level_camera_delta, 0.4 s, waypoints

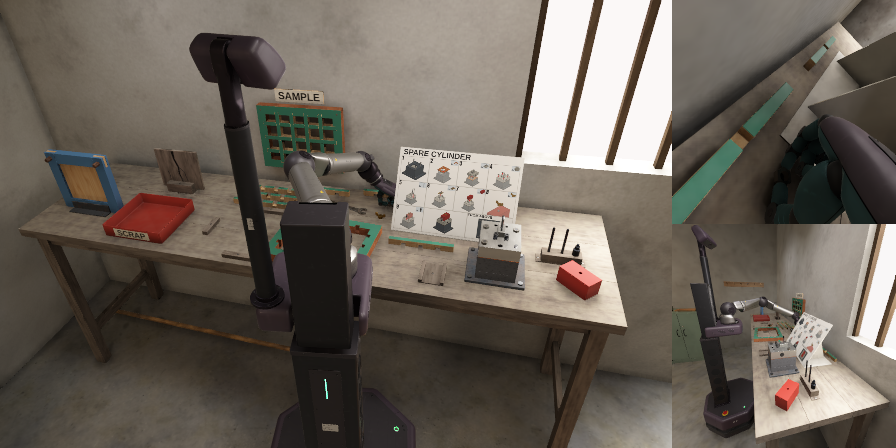R 161 1059 1642, 0 100 0, 99 0 -13, 9, tips 17 26 107, 18 57 108, 6 44 74, -10 40 66, -22 39 60. Base. Camera 1055, -3 57 82, 100 5 0

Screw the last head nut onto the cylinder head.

R498503500500500501494t500505499i500498499m500500497r500500497l501500497 B500500500
